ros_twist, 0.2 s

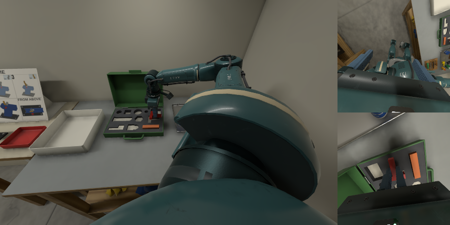R 387 -477 75, 0 0 -100, -43 90 0, 13. L 310 169 563, 0 0 -100, 0 -100 0, 110. Base. Head -60 41. Camera 71 -73 519, 38 -66 -65, -87 -50 0

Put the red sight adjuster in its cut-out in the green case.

right_twist: {linear: {x: 0.047, y: 0.021, z: -0.045}, angular: {x: -0.02, y: -0.04, z: 0.36}}
right_gripper: {position: 0.007}
left_twist: {linear: {x: 0.000, y: 0.000, z: 0.000}, angular: {x: 0.00, y: 0.00, z: 0.00}}
left_gripper: {position: 0.110}
cmd_vel: {linear: {x: 0.000, y: 0.000}, angular: {z: 0.00}}
head: {pan: 0.00, tilt: 0.00}
